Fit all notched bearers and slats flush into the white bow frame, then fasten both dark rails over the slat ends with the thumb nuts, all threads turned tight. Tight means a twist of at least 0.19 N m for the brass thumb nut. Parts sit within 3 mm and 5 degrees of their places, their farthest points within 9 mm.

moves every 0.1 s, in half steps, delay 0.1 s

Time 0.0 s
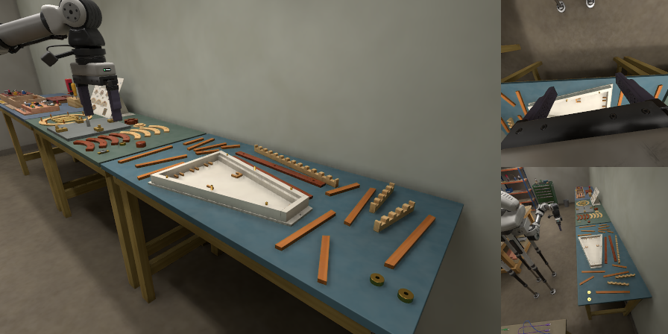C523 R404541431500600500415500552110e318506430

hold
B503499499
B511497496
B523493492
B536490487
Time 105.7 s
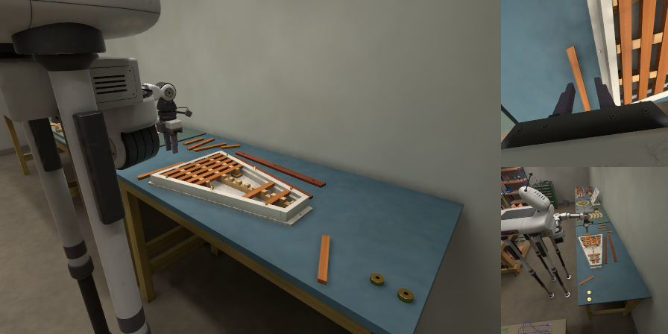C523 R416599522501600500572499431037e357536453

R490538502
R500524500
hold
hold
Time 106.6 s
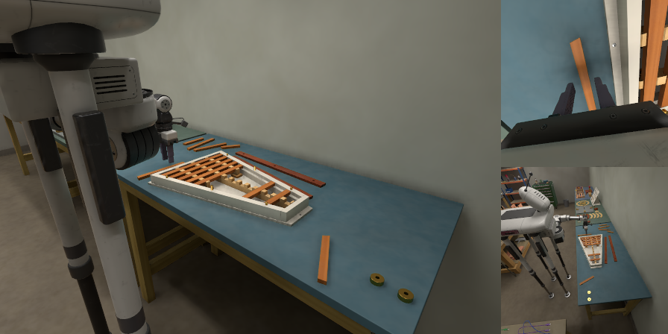C523 R414609522500600500572500431037e356541454

R502534501
R500526500
R500514500
hold
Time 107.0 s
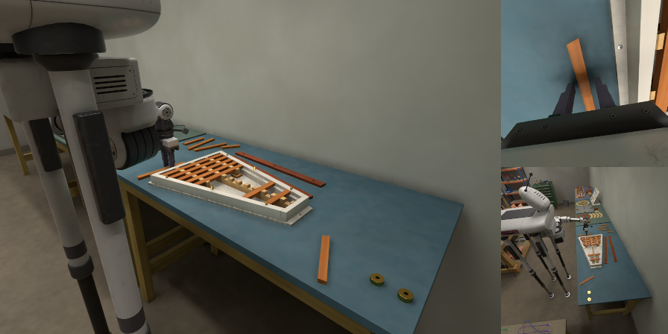C523 R414616522500600500572500431037e356543454

hold
R500500500498500499463
hold
hold
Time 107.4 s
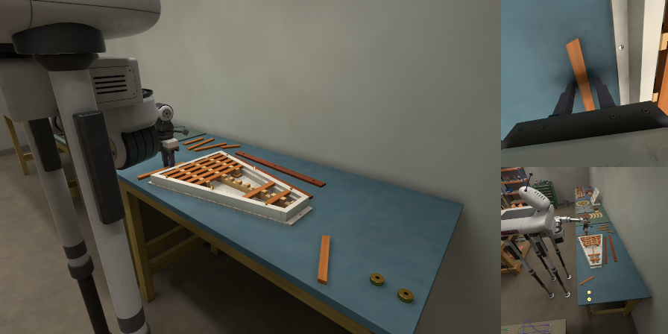C523 R414616522501600499572499431037e357543454

hold
hold
hold
hold
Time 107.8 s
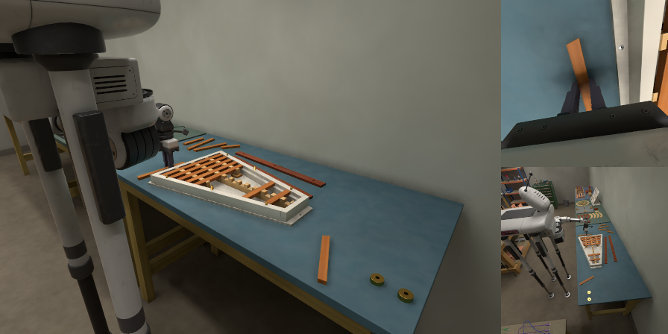C523 R414616522501600499572499431018e357543454

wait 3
R500480500
R500458500e499486497
R501428498
R507414494499504502500
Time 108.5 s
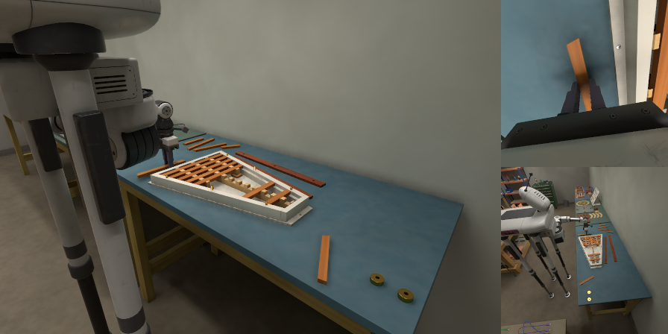C523 R414611522501600499572499431018e356540454

R526418479499524502500
R546438463500548500500
R556464456500568500500
R554482456500578500500
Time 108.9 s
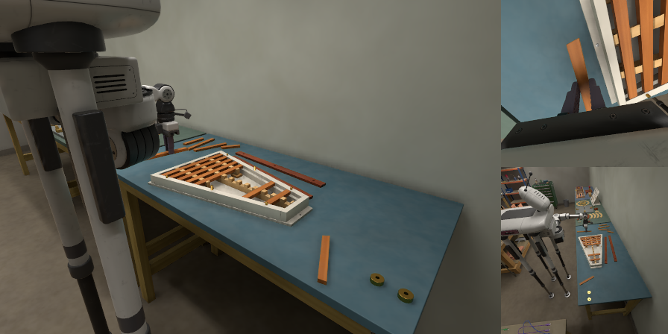C523 R420596517500600500555500417018e357533454

R553494457500580500500
R550498460500580500500
R549500462500580500500
R546500463498582499500
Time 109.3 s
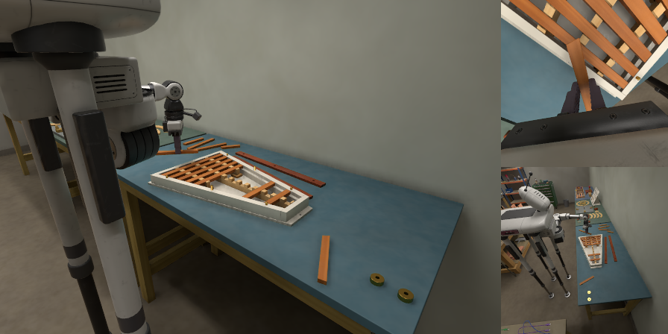C523 R431594509500600500501500400018e359534456

R546500463497582501500
R546500463499580502500
R546502463500580500500e512514518
R544502464500580500500e514516519
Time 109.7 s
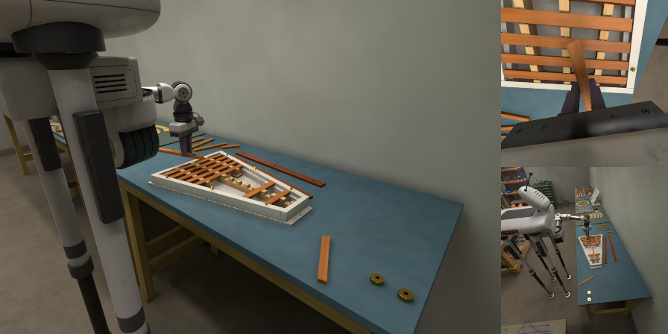C523 R440594501499600500446500416018e361536460

R544500464498582499500e517516522
R545498465500582500500
R546500463500582500500
R546502463500580500500
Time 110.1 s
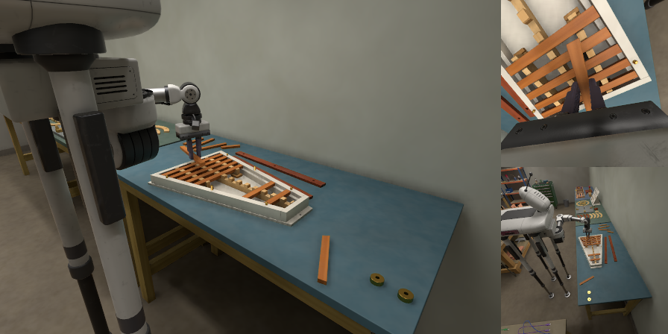C523 R450594494500600500409500459018e365538464

R548500464498580499500
R549500462498580499500
R550502460500580500500
R550504458500580500500
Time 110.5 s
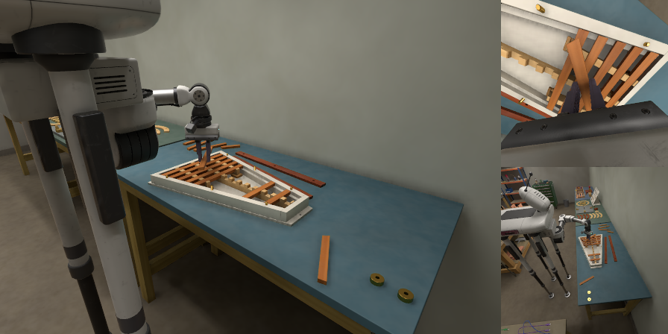C523 R459594486500600500401500516018e372540471

R550508460500574500500
R546516463500564500500
R539528469500544500500
R530536476500524500500
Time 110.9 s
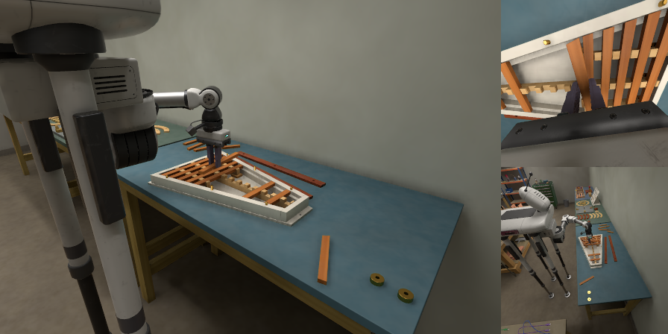C523 R469597478500600500421500561018e380542477

R516532487
R504526495500502500500
R500514500
hold
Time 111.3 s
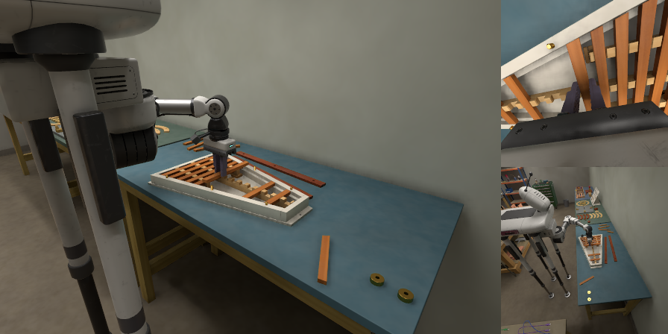C523 R472603476500600500425500566018e382544479

hold
R500502500
R500506500
R500510500
R500514500
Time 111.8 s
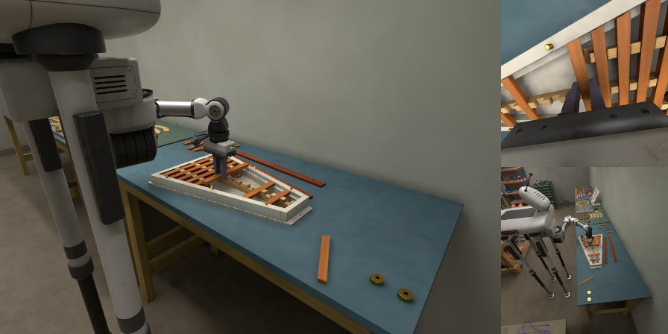C523 R472604476500600500425500566018e382545479

R500516500
R500516500
R500514500
R500512500
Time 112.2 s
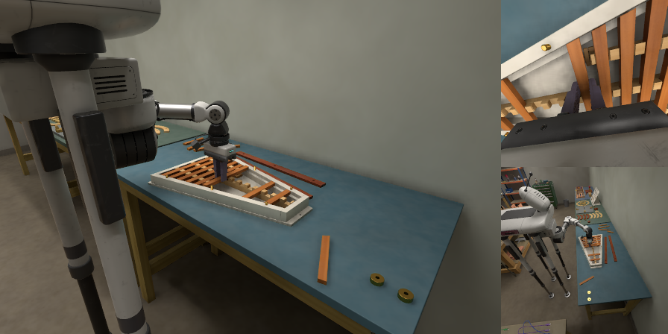C523 R472607476500600500425500566018e382546479

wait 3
R500500500500500500510
R500500500500500500506
hold
hold
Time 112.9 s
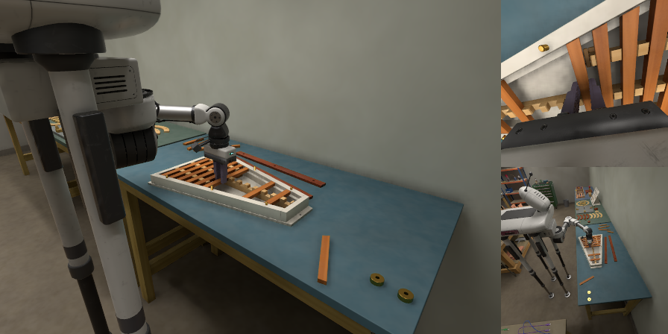C523 R472608476500600500425500566018e382547479

hold
hold
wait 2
R503476499
R505452493500500500513
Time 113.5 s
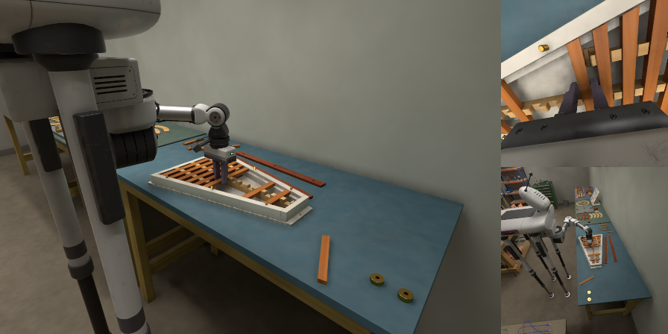C523 R472607476500600500425500566024e382546479

R521438472500498500500e521476513
R538442447500496500500
R556462420500492500500
R567482405500490500500
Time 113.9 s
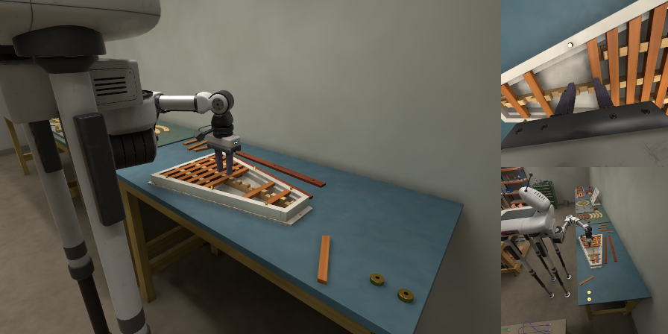C523 R479596466500600500423500564037e391540484

R573494396498488499500
R575498395498486499500
R575500395498484499500
R573502394500484500500
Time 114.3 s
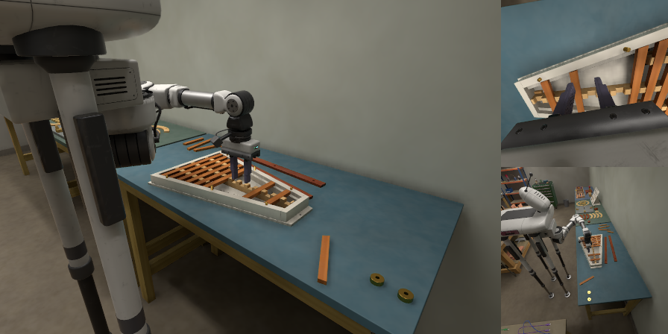C523 R494595445500600500417500556037e417536491

R573500394500484500500
R573500394498484499500
R573500394498484499500
R573500394499484497500e648490463
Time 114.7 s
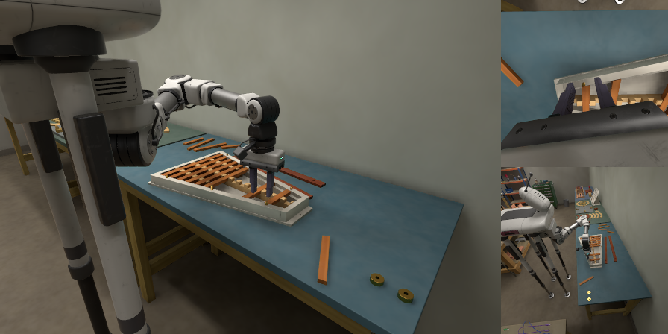C523 R509595423499600500411499546037e449531490

R573500394501484498500e644494453
R573500394500486500500
R573500394498486499500
R573500394498486499500
